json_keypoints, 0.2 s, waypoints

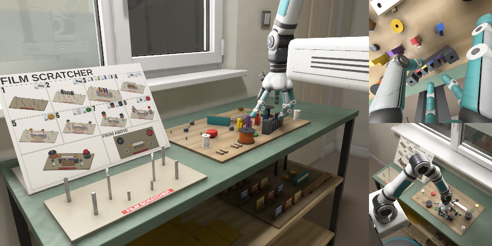R 487 -53 833, 0 0 -100, -88 -48 0, 52, tips 0 -34 146, 113 -37 129, 20 27 147, -19 27 147, -110 -36 132. Base. Camera -280 626 1103, 88 -37 -29, -39 -92 -2
{"arm": {"points": [487.1, -53.2, 952.9, 518.7, -36.2, 832.9, 456.0, -70.5, 832.8], "thumb": [0.0, -33.9, 146.3], "index": [112.7, -36.8, 129.3], "middle": [20.1, 27.3, 147.0], "ring": [-19.5, 27.3, 146.8], "little": [-109.5, -35.6, 132.2]}, "base": [0.0, 0.0, 0.000]}

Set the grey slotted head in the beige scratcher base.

{"arm": {"points": [490.6, -52.6, 926.8, 515.2, -39.2, 806.6, 464.9, -66.8, 806.9], "thumb": [0.0, -26.9, 146.3], "index": [112.2, -36.4, 129.9], "middle": [14.5, 20.8, 146.3], "ring": [-15.4, 20.9, 146.3], "little": [-112.7, -36.9, 128.4]}, "base": [-0.1, -0.2, 0.000]}
